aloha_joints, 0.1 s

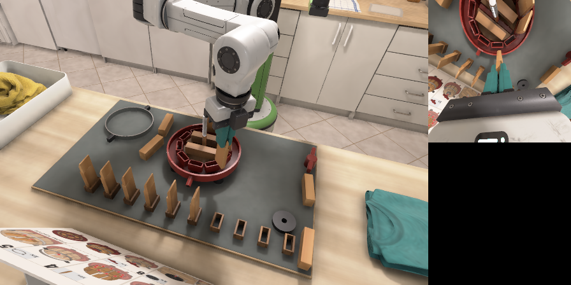R joints 42 99 -86 107 102 -97 23, 838 27 190, -7 -7 -99, -69 73 0, 7. Torso joints 382. Base. Camera 1292 97 614, -71 -15 -69, -24 97 5
[0.731, 1.720, -1.496, 1.876, 1.775, -1.691, 0.400, 0.07, 0.382, 0.000, 0.000, 0.000]

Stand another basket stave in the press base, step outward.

[0.780, 1.737, -1.496, 1.937, 1.827, -1.652, 0.814, 0.00, 0.382, 0.000, 0.000, 0.000]
